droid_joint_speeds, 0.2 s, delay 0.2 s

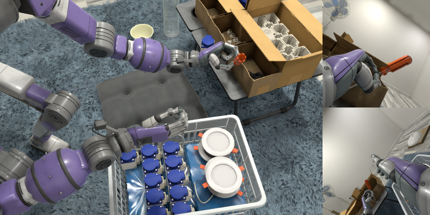R joints 63 12 -54 97 -159 6 -92, 529 197 508, -4 100 0, 100 4 0, 0, tips 65 96 79, 23 80 105, 5 84 111, -13 78 106. L joints 55 24 19 46 5 40 78, 633 524 394, 98 -17 -13, -21 -84 -49, 0, tips 18 -37 107, 20 -52 108, 6 -45 63, -10 -43 56. Torso joints 22. Camera 751 -225 1166, -29 50 -82, 89 44 -4

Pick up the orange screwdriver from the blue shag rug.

[0.00, 0.00, 0.00, 0.00, 0.00, 0.00, 0.00, 1.00, 0.000, 0.000, 0.000, 0.000, 0.000, 0.000, 0.000, 0.000, 0.000, 0.000, 0.000, 0.000, 0.04, 0.02, -0.02, -0.09, -0.01, 0.05, 0.01, 1.00, 0.000, 0.000, 0.000, 0.000, 0.000, 0.000, 0.000, 0.000, 0.000, 0.000, 0.000, 0.000, 0.000]
